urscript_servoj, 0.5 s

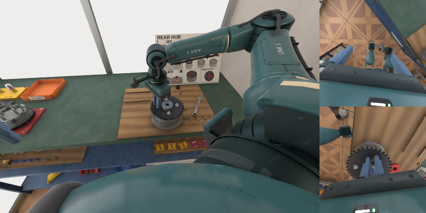R joints 113 62 -119 120 -85 77 148, 386 -265 114, 0 0 -100, 100 -5 0, 12. L joints 106 48 -82 116 -71 103 -109, 377 177 261, 0 0 -100, 0 -100 0, 110. Torso joints 406. Base. Head -38 47. Camera 92 -49 485, 54 -42 -73, -61 -79 0
servoj([1.9749, 1.0807, -2.0799, 2.1002, -1.4825, 1.3511, 2.5786]) # right
rq_move(227) # right
servoj([1.8445, 0.8332, -1.4240, 2.0181, -1.2466, 1.7994, -1.9039]) # left
rq_move(0) # left
set_torso([0.406])
set_base([0.000, 0.000, 0.0000])
set_head([-0.6620, 0.8136])

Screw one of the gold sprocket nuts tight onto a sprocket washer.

servoj([1.9834, 1.0852, -2.0595, 2.1010, -1.4670, 1.3748, 2.4142]) # right
rq_move(193) # right
set_head([-0.6593, 0.8132])
